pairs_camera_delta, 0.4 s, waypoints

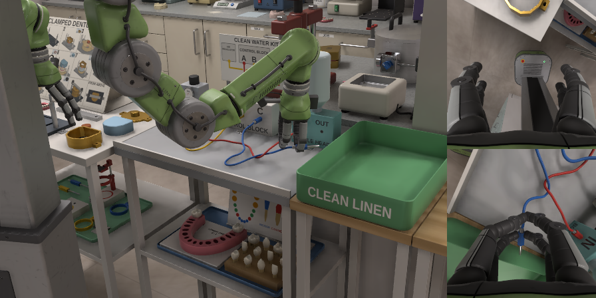R 163 -9 1323, -1 83 55, -5 -55 83, 0, tips 18 4 143, 18 11 147, -18 10 145, -18 -11 145. L -447 -80 1390, 5 91 41, 97 4 -22, 126, tips 18 74 147, 18 -74 147, -18 -74 147, -18 74 147. Base. Camera 1459, -5 -91 -41

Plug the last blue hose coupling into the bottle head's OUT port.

R: position x=+15 y=-7 z=+13 rotation rx=+2.2 ry=-24.6 rz=-9.4 grip=+1 thumb thumb_x=+0 thumb_y=+37 thumb_z=-35 index index_x=+0 index_y=-57 index_z=-63 middle middle_x=+0 middle_y=-52 middle_z=-53 ring ring_x=+0 ring_y=+54 ring_z=-54 | L: position x=+0 y=+0 z=+1 | base forward=+0 left=+0 turn_left=+0.0
